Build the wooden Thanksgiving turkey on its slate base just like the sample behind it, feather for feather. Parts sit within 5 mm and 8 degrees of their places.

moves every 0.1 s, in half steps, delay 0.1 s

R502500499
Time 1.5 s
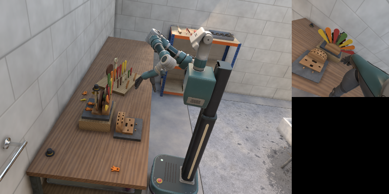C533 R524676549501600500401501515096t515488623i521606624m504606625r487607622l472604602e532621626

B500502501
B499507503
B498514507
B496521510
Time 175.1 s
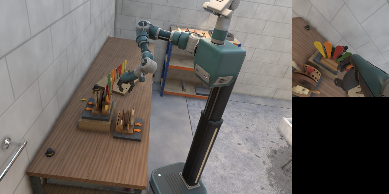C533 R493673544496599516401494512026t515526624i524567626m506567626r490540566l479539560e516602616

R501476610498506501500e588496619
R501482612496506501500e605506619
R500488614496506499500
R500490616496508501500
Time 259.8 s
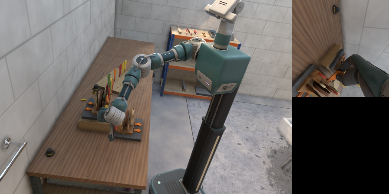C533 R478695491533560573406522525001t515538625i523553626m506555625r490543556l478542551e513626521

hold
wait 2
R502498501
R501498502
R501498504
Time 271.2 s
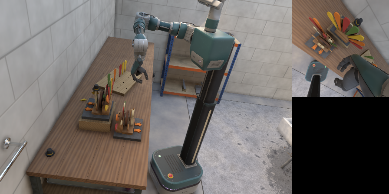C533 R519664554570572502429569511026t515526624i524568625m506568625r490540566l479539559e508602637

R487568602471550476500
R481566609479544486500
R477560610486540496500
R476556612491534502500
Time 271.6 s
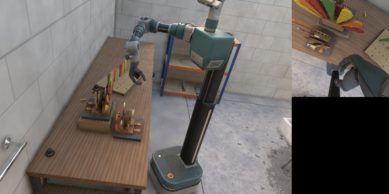C533 R516676573574557466445582517026t515526624i524568625m506568625r490540566l479539559e519612667

R476548614497530505500
R477544616500528508500e570494587
R479538617501524511500
R481534617505520514500
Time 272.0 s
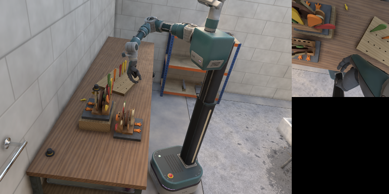C533 R511685592565558451446581525026t515526624i524568625m506568625r490540566l479539559e529612681

R483528618508518517500
R483522618509516519500
R482516620511512520500
R482512620513510520500
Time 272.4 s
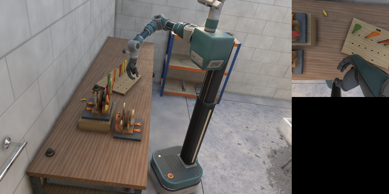C533 R506692616551566445442574535026t515526624i524568625m506568625r490540566l479539559e544610695

R482506620515508521500
R484502620517506521500
R482498620518502524500
R481494617520500524500
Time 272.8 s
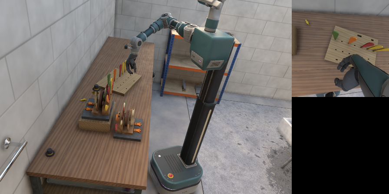C533 R501694641538578449435561545026t515526624i524568625m506568625r490540566l479539559e558607703

R479488617524498525500
R475482615526494528500
R474480613528490528500
R470480610530486529500e541494511
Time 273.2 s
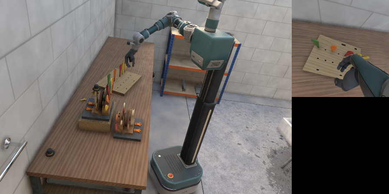C533 R495693665523590462425541552026t515526624i524568625m506568625r490540566l479539559e569604707

R463486608533482530500e529502508
R454492602535476530500
R453510583536474528500
R459526559531476525500
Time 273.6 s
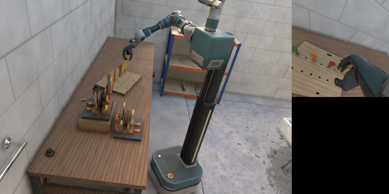C533 R487690688507599485413514548026t515526624i524568625m506568625r490540566l479539559e576603709

R473534532521484516500
R486530513511492507500
R496518501503498503500
hold
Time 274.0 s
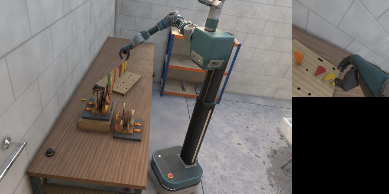C533 R480696698497600500408497538026t515526624i524568625m506568625r490540566l479539559e572604708

hold
hold
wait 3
R503500497
hold
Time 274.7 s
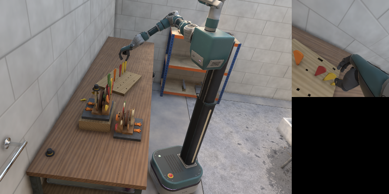C533 R479697698496600501408496538026t515526624i524568625m506568625r490540566l479539559e572604708

hold
hold
R500528494
R496554491500498500500t500502500i500498500m500497500
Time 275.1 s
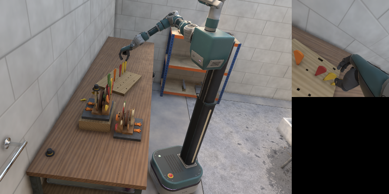C533 R479697697496600501408496538026t515526624i524568625m506568625r490540566l479539559e572604708

R496562493t500503500i500499500m500498500
R497546497t501509498i500496499m500496498r500500498l500501498
R502524499t500501500i500499500m500499500r499500500l500501500
Rt500506498i500497499m500496499r500500499l500500499
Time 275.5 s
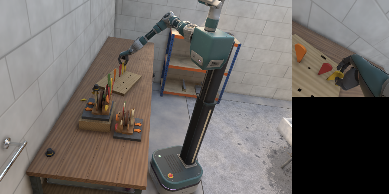C533 R478708696496600501407496537018t516532623i524565625m506564624r490540565l479539558e564606705

Rt499497501i500500501m501501501r500500501l500500501
R502498499t500501500i500499500m501500500
Rt500497502i500501501m500500501l500500501
Rt500502501i500496500m500496500
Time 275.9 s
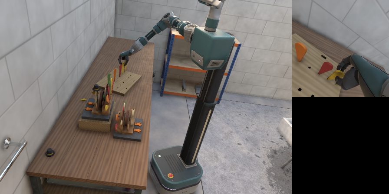C533 R478708696496600501407496537017t515532623i524564625m507564625r490540566l479539559e564606705

Rt500503500
Rt500505500i500495500m500495500
Rt500504500i500495500m500496500
Rt500504500i500495500m500496500
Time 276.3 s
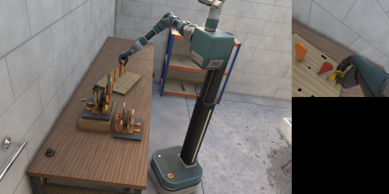C533 R478709696496600501407496537010t515535624i524560625m506559625r490540566l479539559e563606705

Rt500504500i500495500m500495500
Rt500504500i500495500m500495500
Rt500501500i500497500m500499500
Rt500509497i499496498m499498498r500500499l500500499
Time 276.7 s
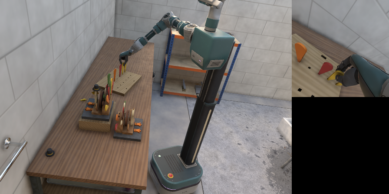C533 R478708696496600501407496537003t515536625i524555626m507555626r490540566l479539559e563606705

Rt501516494i498494497m499494497r500500497l501500497
Rt502521491i498492496m499491495
Rt503519492r500500497l501501497
Ri498490496m500490495r500500497l500500498
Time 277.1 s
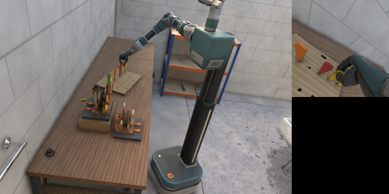C533 R478709697496600501407496537001t515539624i524555625m506555625r490540563l479539557e563606705

Rl500500498
Rr500500497l500500498
hold
R502486499t502519493r500501497l500501498
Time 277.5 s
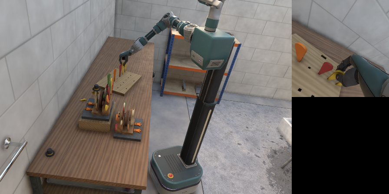C533 R478709696496600501407496537001t516539624i524554625m507555625r490540560l479540554e563606705

R502464499
R502432499
R503404497r500501499l500501498
R502388492502498501500e556488515
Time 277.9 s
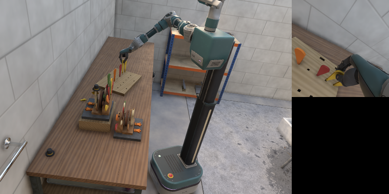C533 R478700696496600501407496537001t516539624i524554625m507555625r490541558l479541552e567605706

R503384482502494501500
R505388466503494503500r499501499
R507394452503494503500
R508404434505492503500
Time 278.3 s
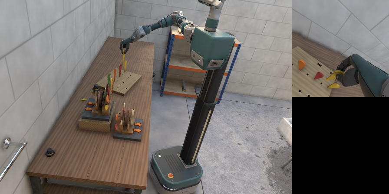C533 R479675691494600502406494534001t516539624i524554625m507555625r490542556l478542551e580602709

R507414419506490502500
R509428407506490502500
R509440397505490503500
R509452391505490505500
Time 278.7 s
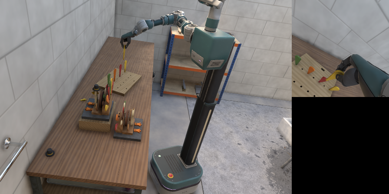C533 R481661676493600506404491528001t516539624i524554625m507555625r490542556l478542551e580602709

R510462387505490505500
R510472385505490503500
R513480381505490503500
R513486381505490503500
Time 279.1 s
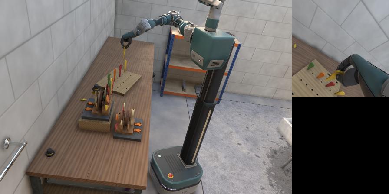C533 R482654654489599509403487521001t516539624i524554625m507555625r490542556l478542551e570603707

R513490381507488506500
R511494381507488506500
R512498379505488505500e401514446
R514502379505490505500e400512434
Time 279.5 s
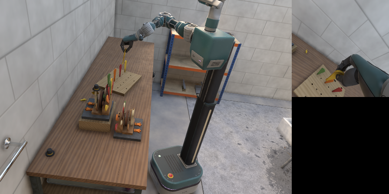C533 R484652631484598512402483512001t516539624i524554625m507555625r490542556l478542551e552606700

R513502381505490505500e402512424
R515506382505490505500e406512412
R513508381505490505500
R513510381505492505500
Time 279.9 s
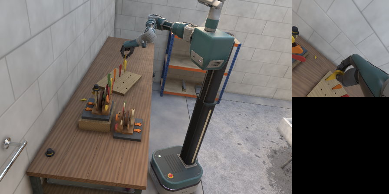C533 R486653607479597515402479505001t516539624i524554625m507555625r490542556l478542551e531608684

R513514381503492503500
R513514381503494503500
R513516383501494502500e448514385
R513518383501496504500
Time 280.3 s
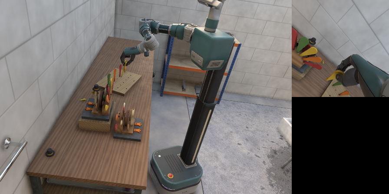C533 R488656584477596516403476500001t516539624i524554625m507555625r490542556l478542551e516613662

R512518385
R513522383500498500500
R511522383500498500500e486514382
R512524385
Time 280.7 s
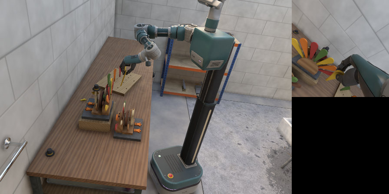C533 R490660561475596516403475498001t516539624i524554625m507555625r490542556l478542551e509616637

R512524387
R512528387
R510530387e518518393
R509536389e524514395
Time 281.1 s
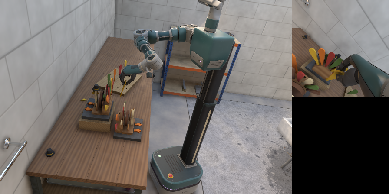C533 R492665538475595517403475497001t516539624i524554625m507555625r490542556l478542551e510620614

R507540390
R506546402
R502550424
R499548456
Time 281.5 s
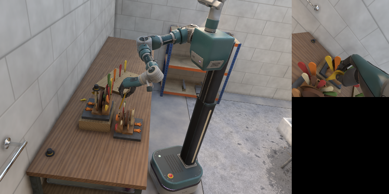C533 R493674517475595517403475498001t516539624i524554625m507555625r490542556l478542551e516624593

R496538484
R496524501
hold
hold
